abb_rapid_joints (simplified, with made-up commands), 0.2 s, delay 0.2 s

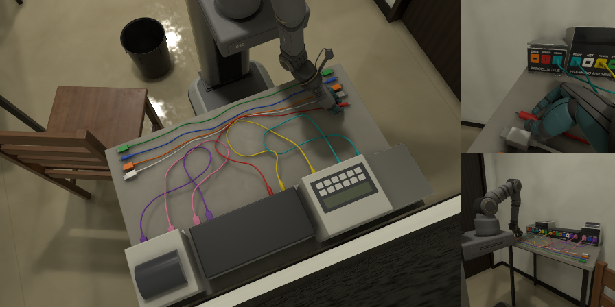R joints 1 48 14 132 -13 -50 44, 437 174 11, 15 66 -74, 98 -22 0, 6, tips 13 26 104, 13 52 105, 5 36 62. Torso joints 576. Base. Camera 805 -277 974, -34 8 -94, 37 93 -5
MoveAbsJ [0.9,48.1,13.8,132.3,-13.1,-50.4,44.2], v10, fine, tool0;
g_MoveTo 5.9;
Set_thumb [13.4,25.9,104.1];
Set_index [13.0,52.3,105.4];
Set_middle [5.1,36.5,62.2];
Set_torso [576.0];
Set_base [0.0,0.0,0.0];

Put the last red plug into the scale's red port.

MoveAbsJ [1.0,48.3,13.8,132.2,-13.3,-50.4,44.3], v10, fine, tool0;
g_MoveTo 0.0;
Set_thumb [12.5,31.8,104.6];
Set_index [13.6,46.1,105.5];
Set_middle [5.1,36.5,62.4];
Set_base [0.0,-0.1,0.0];
